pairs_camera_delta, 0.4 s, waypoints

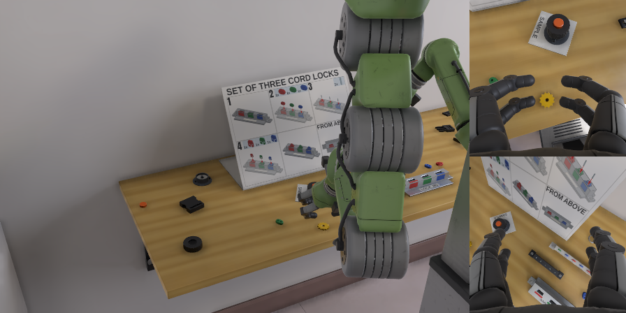R 396 -115 1428, -50 57 65, 48 -44 76, 126, tips 18 -74 147, 18 74 147, -18 74 147, -18 -74 147. L 226 136 1288, -5 45 89, 99 -8 10, 35, tips 18 26 131, 18 -26 130, -18 -26 131, -18 26 131. Base. Camera 801, -1 -87 -50

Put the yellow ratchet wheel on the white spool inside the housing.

R: position x=+0 y=+0 z=+0 index index_x=+0 index_y=+0 index_z=+0 middle middle_x=+0 middle_y=+0 middle_z=+0 | L: position x=+0 y=+26 z=+14 rotation rx=+0.0 ry=-0.6 rz=-0.1 index index_x=+0 index_y=+0 index_z=+0 middle middle_x=+0 middle_y=+0 middle_z=+0 ring ring_x=+0 ring_y=+0 ring_z=+0 | base forward=+0 left=+0 turn_left=+0.0
